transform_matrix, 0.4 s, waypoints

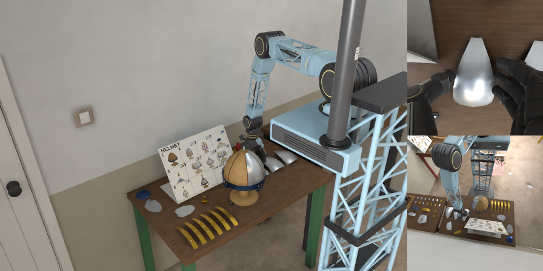R 682 -157 43, 1 0 -100, -1 -100 0, 70, tips 0 -48 176, 30 45 178, 0 45 178, -30 46 178. Base. Camera -583 1009 1200, 73 -48 -49, -58 -81 -6
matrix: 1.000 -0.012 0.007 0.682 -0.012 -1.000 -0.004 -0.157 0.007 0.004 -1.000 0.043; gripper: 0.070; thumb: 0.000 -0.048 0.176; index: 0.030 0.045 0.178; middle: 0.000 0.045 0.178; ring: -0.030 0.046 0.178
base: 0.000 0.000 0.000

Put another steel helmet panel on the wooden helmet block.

gripper: 0.034; thumb: 0.000 -0.030 0.176; index: 0.030 0.027 0.178; middle: 0.000 0.027 0.178; ring: -0.030 0.043 0.178
